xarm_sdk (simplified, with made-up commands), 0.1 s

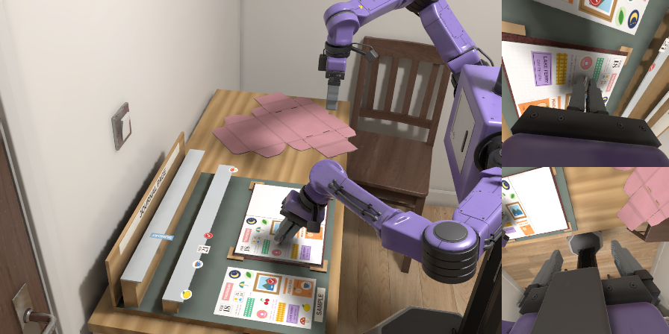R 458 -80 285, 0 0 -100, 0 -100 0, 94. L 542 246 53, 46 1 -89, 89 1 46, 10. Base. Camera 455 1256 919, 14 -82 -55, -98 -18 2
right.set_servo_cartesian([458.4, -79.8, 285.4, -180.0, 0.0, -0.1])
right.set_gripper_position(850)
left.set_servo_cartesian([542.0, 246.4, 52.7, 152.4, -0.2, 90.5])
left.set_gripper_position(88)
base.move(0.0, 0.0, 0.0)

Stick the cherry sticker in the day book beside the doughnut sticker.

right.set_servo_cartesian([458.8, -79.9, 285.0, -180.0, 0.0, -0.1])
left.set_servo_cartesian([540.3, 245.8, 48.9, 165.1, -0.4, 90.3])
left.set_gripper_position(140)
